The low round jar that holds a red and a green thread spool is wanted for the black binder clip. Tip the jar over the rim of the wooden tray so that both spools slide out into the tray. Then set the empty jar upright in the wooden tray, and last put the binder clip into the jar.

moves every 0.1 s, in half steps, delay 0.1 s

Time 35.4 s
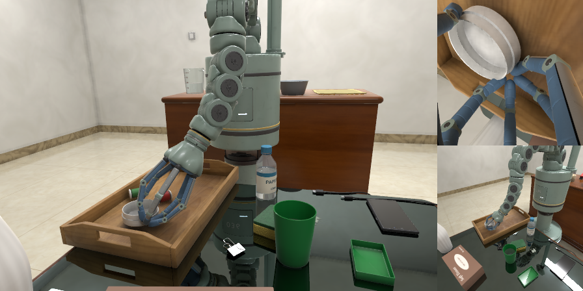C516 R458585394446578468551500414066t500404690i509497692m506509692r494509692l489497691e507473429

R501502498
hold
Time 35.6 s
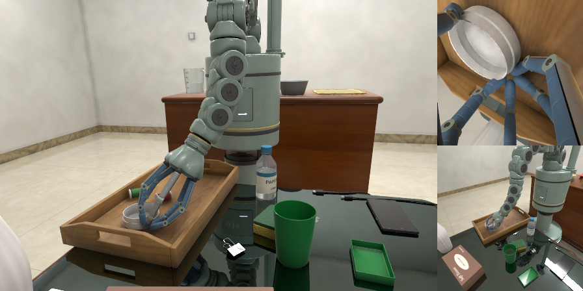C516 R459587394446578468551500414066t500404690i509497692m506509692r494509692l489497691e507474429

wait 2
Rt500504503i501500499
Rt500506504i502499499l500500501
Rt500509505i503499499
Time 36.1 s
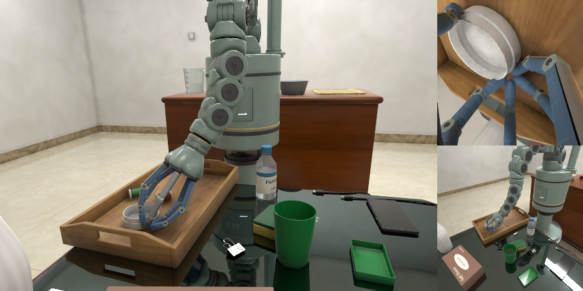C516 R459586394446578468551500414067t500403690i510497692m506509692r494509692l489497691e507474429

Rt500509505l500500501
Rt500506504i503499502
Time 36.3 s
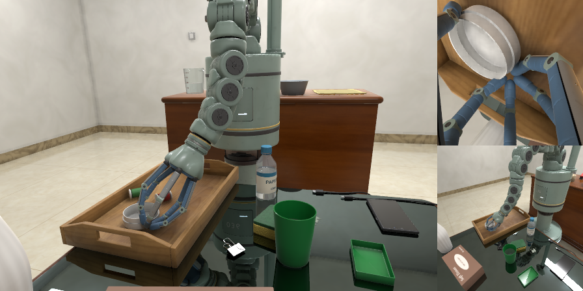C516 R459586394446578468551500414068t500402692i511497691m506509692r494509692l490497692e507474429

Rt500500502l499500500
Rt500491497i500500502l498499499
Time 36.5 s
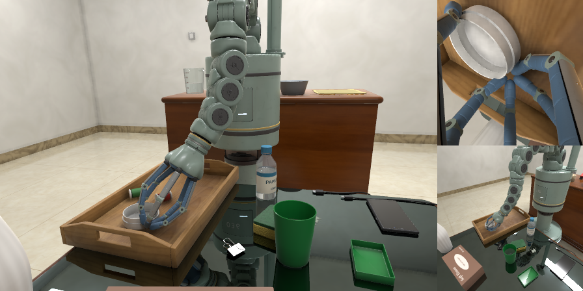C516 R459586394446578468551500414068t500401693i511496691m506509692r494509692l490497692e507474429

hold
Rt500482491i498501499l500500499
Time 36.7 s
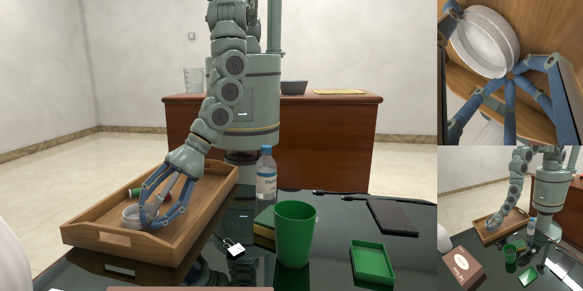C516 R459586394446578468551500414070t500398693i512496692m506509692r494509692l490497692e507474429

Rt500487494l501500500
Rt500494497
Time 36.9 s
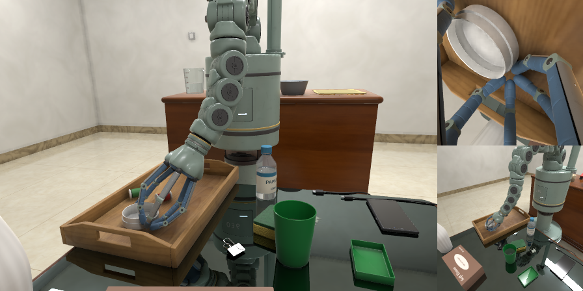C516 R459586394446578468551500414076t500389688i511496692m506509692r494509692l489496691e507474429

Rt500502501
hold
R501492498
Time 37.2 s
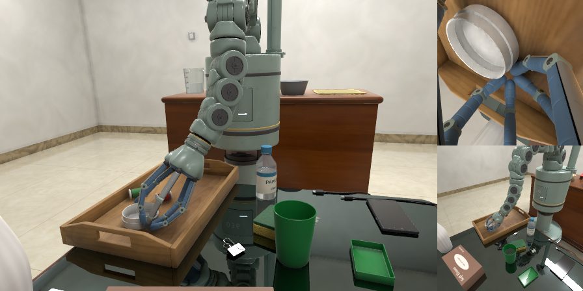C516 R459586394446578468551500414080t500383685i510497691m506509692r494509692l490497691e507474429

R501480496t500501501
R506462496501498498500
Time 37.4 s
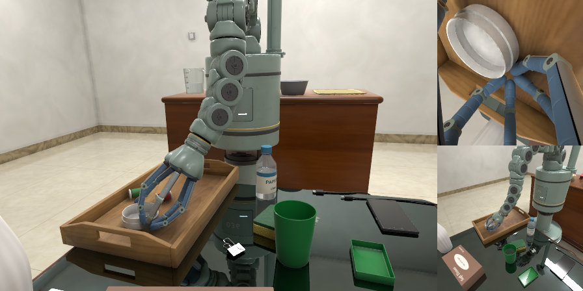C516 R459586394446578468551500414080t500384686i510497691m506509692r494509692l490497691e507473429

R510442495501498496500
R522430492501496490500
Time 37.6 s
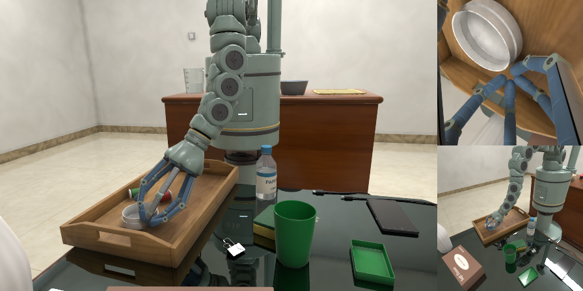C516 R459582393447578467552499414079t500384686i510497691m506509692r494509692l490497691e507470429

R536422487500492481500
R547422480499490472500
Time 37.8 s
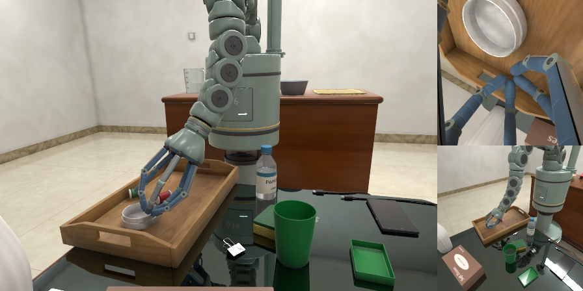C516 R462575392449580467553498415079t500385687i510497691m506509692r494509692l490497691e506461430

R556426477499488466500
R566442473500486462500
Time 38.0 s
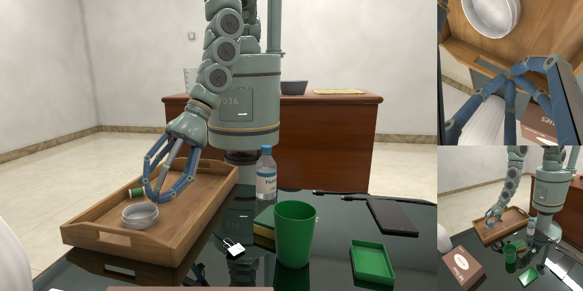C516 R467567390458584464555492417079t500385687i510497691m506509692r494509692l490497691e504451432

R571464471499486458500
R575482466498484455500
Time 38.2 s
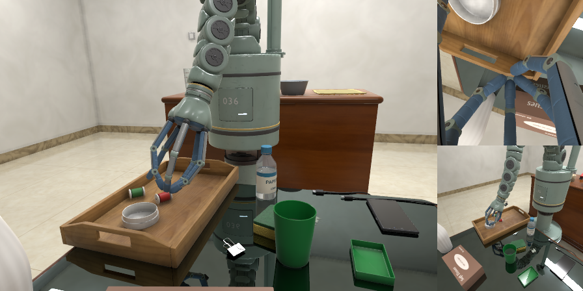C516 R474561387471588462558485420079t500385687i510497691m506509692r494509692l490497691e501442434

R577496467499482453500
R578508467499482453500
